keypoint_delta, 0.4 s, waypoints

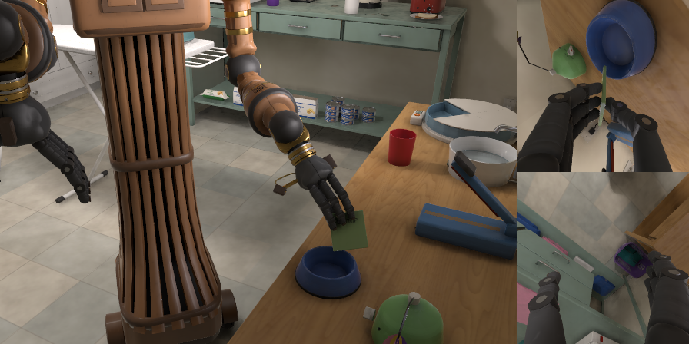R -330 364 627, 0 100 0, 95 0 30, 126, tips 0 -75 145, 23 74 147, 0 74 147, -23 74 147. L 175 589 907, 49 68 -54, 0 62 78, 1, tips 0 9 143, 23 -9 146, 0 -10 146, -23 -10 146. Camera 1403, 0 47 89, 100 0 0

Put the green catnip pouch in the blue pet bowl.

R500500500 L467491469486509501482518507t500493497i500504498m500506497r500506498
